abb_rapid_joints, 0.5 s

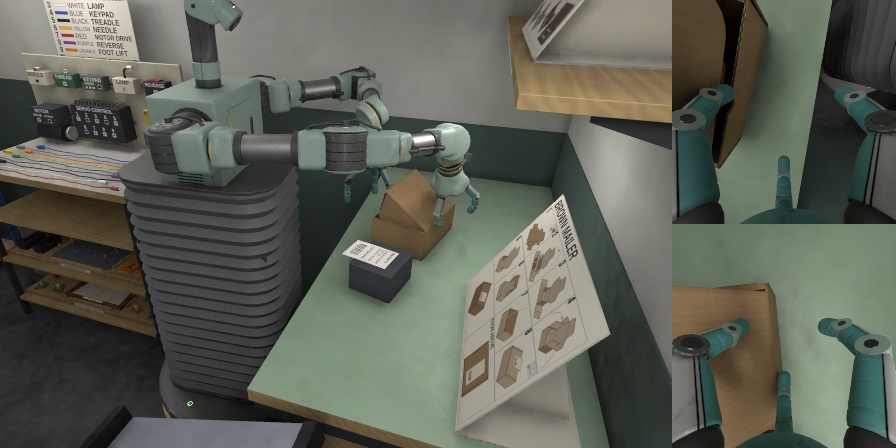R joints 94 1 -102 51 -90 73 -97, 648 78 105, 14 37 -92, 55 -80 -24, 87, tips 0 -52 147, 45 26 147, -45 26 147. L joints 94 43 -97 123 -119 91 -99, 421 143 88, 5 -15 -99, -89 -46 2, 124, tips 0 70 147, 61 -33 147, -61 -35 147. Torso joints 308. Base. Camera 571 -1003 645, -19 85 -49, 98 22 1
T_ROB_R: MoveAbsJ [94.1,1.4,-102.3,50.7,-89.8,72.6,-97.4], vmax, fine, tool0;
T_ROB_R: g_MoveTo 87.4;
T_ROB_R: Set_thumb [0.0,-51.8,146.6];
T_ROB_R: Set_index [44.5,25.6,146.7];
T_ROB_R: Set_middle [-45.0,26.0,146.7];
T_ROB_L: MoveAbsJ [93.6,43.3,-96.5,123.3,-118.7,90.7,-99.4], vmax, fine, tool0;
T_ROB_L: g_MoveTo 123.8;
T_ROB_L: Set_thumb [0.0,70.0,146.7];
T_ROB_L: Set_index [60.8,-32.9,146.8];
T_ROB_L: Set_middle [-61.1,-35.4,146.6];
Set_torso [307.7];
Set_base [0.0,0.0,0.0];

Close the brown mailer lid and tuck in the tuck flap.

T_ROB_R: MoveAbsJ [94.3,-1.5,-104.7,48.1,-91.2,74.2,-97.8], vmax, fine, tool0;
T_ROB_R: g_MoveTo 88.0;
T_ROB_R: Set_thumb [0.0,-51.7,147.3];
T_ROB_R: Set_index [44.8,26.0,147.0];
T_ROB_R: Set_middle [-44.8,26.1,146.8];
T_ROB_L: MoveAbsJ [94.3,43.9,-96.7,121.7,-117.2,91.5,-101.3], vmax, fine, tool0;
T_ROB_L: g_MoveTo 130.9;
T_ROB_L: Set_thumb [0.0,70.1,146.7];
T_ROB_L: Set_index [67.8,-39.8,143.8];
T_ROB_L: Set_middle [-61.4,-35.6,146.5];
